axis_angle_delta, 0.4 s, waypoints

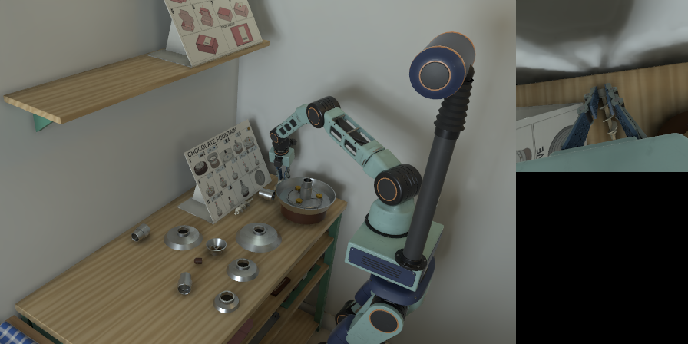R 601 -379 807, 5 -34 -94, -99 -12 -1, 17. Base. Camera -223 1291 1897, 43 -75 -50, -85 -53 6

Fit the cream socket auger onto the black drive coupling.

position: -0.2 2.0 5.5; gripper: 0.7
base: 0.0 0.0 0.0
